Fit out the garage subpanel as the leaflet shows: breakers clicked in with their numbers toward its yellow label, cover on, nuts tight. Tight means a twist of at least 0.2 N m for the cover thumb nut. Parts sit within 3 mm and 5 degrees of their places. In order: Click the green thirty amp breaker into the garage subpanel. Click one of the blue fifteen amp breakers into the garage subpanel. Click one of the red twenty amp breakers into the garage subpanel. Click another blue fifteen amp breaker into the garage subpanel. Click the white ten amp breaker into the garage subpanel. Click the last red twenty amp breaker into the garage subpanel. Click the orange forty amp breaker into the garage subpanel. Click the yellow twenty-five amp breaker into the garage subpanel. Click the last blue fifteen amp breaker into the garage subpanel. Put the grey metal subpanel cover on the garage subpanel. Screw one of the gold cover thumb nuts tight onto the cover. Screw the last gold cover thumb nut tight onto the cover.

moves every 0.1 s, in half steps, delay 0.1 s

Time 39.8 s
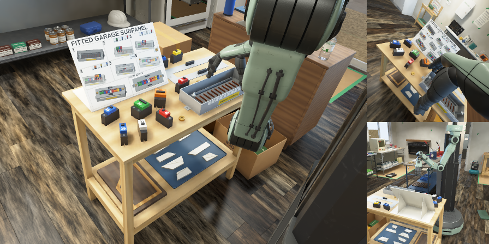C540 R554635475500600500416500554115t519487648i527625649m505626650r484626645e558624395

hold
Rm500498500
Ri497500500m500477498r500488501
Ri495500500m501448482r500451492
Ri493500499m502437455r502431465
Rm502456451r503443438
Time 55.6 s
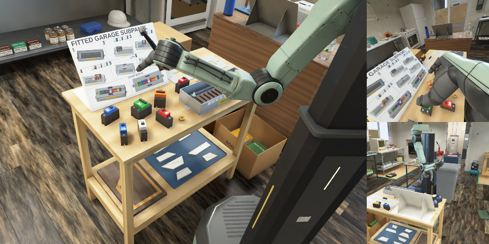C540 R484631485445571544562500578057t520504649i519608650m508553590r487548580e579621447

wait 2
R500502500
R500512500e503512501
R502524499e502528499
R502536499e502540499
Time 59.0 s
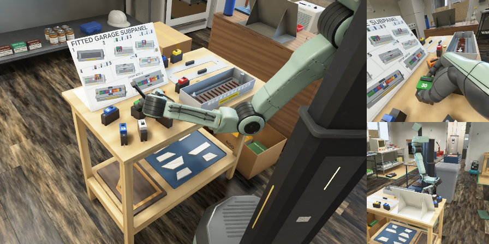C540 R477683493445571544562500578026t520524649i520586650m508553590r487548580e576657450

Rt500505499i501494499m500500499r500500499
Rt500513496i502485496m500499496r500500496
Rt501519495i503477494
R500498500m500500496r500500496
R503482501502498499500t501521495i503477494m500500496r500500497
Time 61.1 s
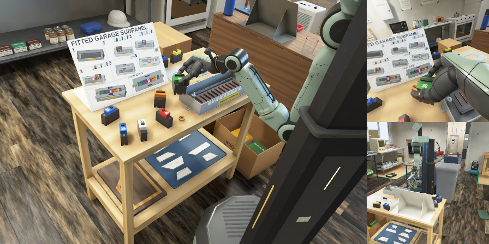C540 R516658513431571488484500599023t520527648i520583649m508554576r486551568e625670455

R546500529500474500500
R545502527500472500500
R545502527500472500500
R546502529500470500500
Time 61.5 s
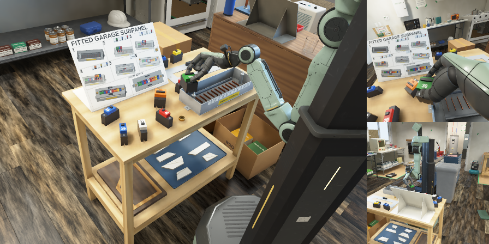C540 R526658519434571474463500593023t520527648i520583649m508554576r486551568e626670455

R550506531499468498500
R554510533499466498500
R545516527500472500500
R531520517500480500500
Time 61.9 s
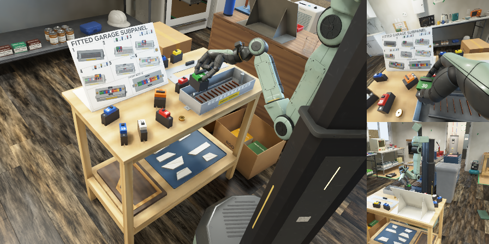C540 R539660526444571457440500580023t519527648i520583649m508554576r486551568e622670463

R516518509501488497500t503522495i503479495
R505512504
R501508502
hold
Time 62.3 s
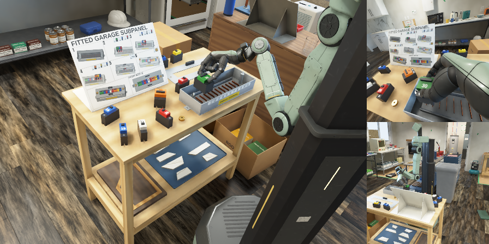C540 R542664527447571453434500575023t520527648i520584650m508554576r486551568e622670464

hold
hold
R501510497497500502500
R502522496495502503500
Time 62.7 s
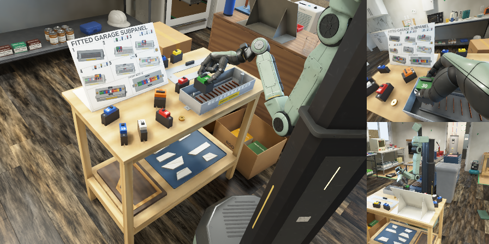C540 R543665527447570453434501575023t520527648i520584650m508554576r486551568e622670464

R503530498
R502534499
R500538500
R500538500
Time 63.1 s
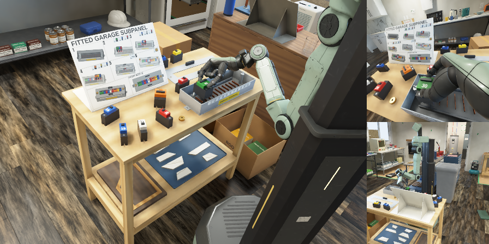C540 R543672527446569452435501576023t520527648i520584650m508554576r486551568e623670460

R500532500
R502526499
R502522499501502502500
R502522499
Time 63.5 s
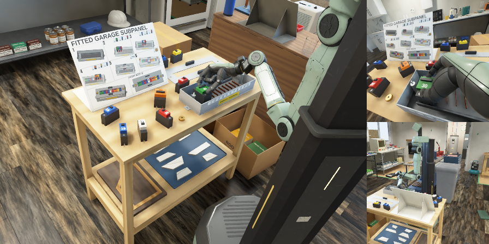C540 R543679527446569452435501576023t520527648i520584650m508554576r486551568e624670458

R503524498502500499500
R502528496502500499500
R502528496
hold
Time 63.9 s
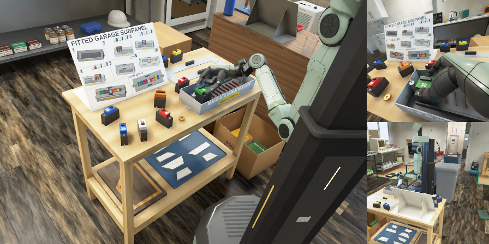C540 R543680527444569454435497576022t524527648i521584650m508554576r486551568e625670456

Rt498521495i502477494
hold
R499526496t498516497i501483496
R499520496t499505499i500494499
R498514497t499500500i499500500
R498508497497500495500t499499500i499500500
R498502497497500495500i499501500
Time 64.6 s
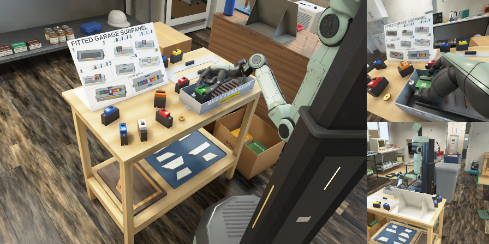C540 R543680527444569454435498576024t525526649i522585650m508554576r486551568e625670456

R498490497498502497500t500499500i499501500
R494474495t501497500i500503500
R480456485499508498500t500493500i500507500m500499504r500499503
R467448477498516501500t497491500i499510500m500499507r500498507
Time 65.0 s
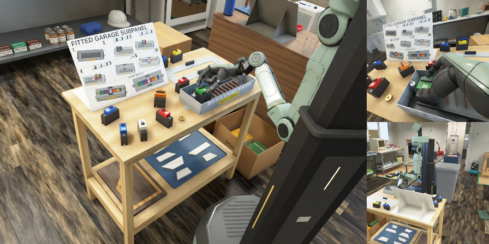C540 R542677526445569453435500576027t524524649i521587650m508554576r486551568e625670457

R453460467498522501500t496490500i498511500m500500507r500497508
R444474461498526501500t497489500i499510500m500500507r500499507
R442482457499528503500t498489500i499510500m500500506r500500505
R446486460501526504500t499491500i500508500m500499505r500500503
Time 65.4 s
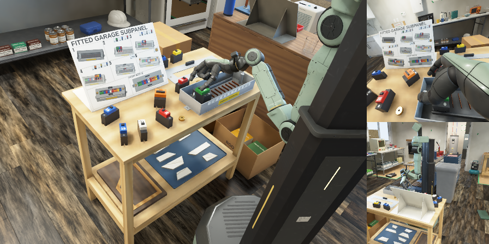C540 R532668520439569462448501585045t521512649i520600650m508553584r487548576e627670452

R448490463501524504500
R449494464498524504500
R448496463498524504500
R448496463499522503500
